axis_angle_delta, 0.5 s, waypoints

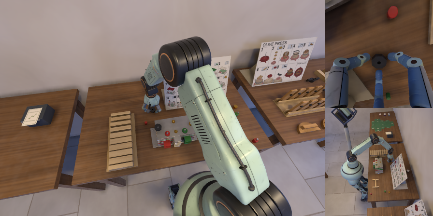R 523 176 28, 1 1 -100, 76 65 1, 47, tips 0 -31 146, 28 16 146, -27 16 147. Base. Head -10 56. Camera 39 198 754, 55 -10 -83, -17 -98 0

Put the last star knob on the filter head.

position: 0.0 0.1 -0.8; rotation: 0.40 -0.86 -0.32 0.1; gripper: 3.7; thumb: 0.0 0.4 0.0; index: -0.7 -0.4 0.0; middle: 0.5 -0.3 0.0
base: 0.0 0.0 0.0
